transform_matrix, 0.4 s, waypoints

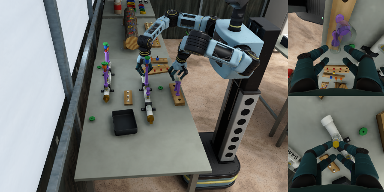R 514 -134 110, 0 0 -100, -87 50 0, 11, tips 19 -14 131, 19 14 131, -19 8 129, -19 -7 128. L 314 -72 120, 6 -23 -97, 97 25 0, 36, tips 18 26 131, 19 -26 131, -19 -26 131, -19 26 131. Base. Camera 637 1142 904, -8 -79 -61, -100 8 2
right matrix: -0.497 -0.868 -0.004 0.514 -0.868 0.497 0.001 -0.134 0.001 0.004 -1.000 0.110; gripper: 0.011; thumb: 0.019 -0.014 0.131; index: 0.019 0.014 0.131; middle: -0.019 0.008 0.129; ring: -0.019 -0.007 0.128
left matrix: -0.246 0.967 0.062 0.314 0.939 0.253 -0.231 -0.072 -0.239 0.001 -0.971 0.120; gripper: 0.036; thumb: 0.018 0.026 0.131; index: 0.019 -0.026 0.131; middle: -0.019 -0.026 0.131; ring: -0.019 0.026 0.131
base: 0.000 0.000 0.000

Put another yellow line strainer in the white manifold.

right matrix: -0.497 -0.868 -0.005 0.514 -0.868 0.497 0.002 -0.135 0.001 0.005 -1.000 0.101; gripper: 0.010; thumb: 0.019 -0.013 0.131; index: 0.019 0.013 0.131; middle: -0.019 0.009 0.128
left matrix: -0.245 0.967 0.063 0.313 0.939 0.253 -0.232 -0.072 -0.241 0.003 -0.971 0.082; gripper: 0.011; thumb: 0.018 0.013 0.131; index: 0.019 -0.014 0.131; middle: -0.019 -0.014 0.131; ring: -0.019 0.014 0.131
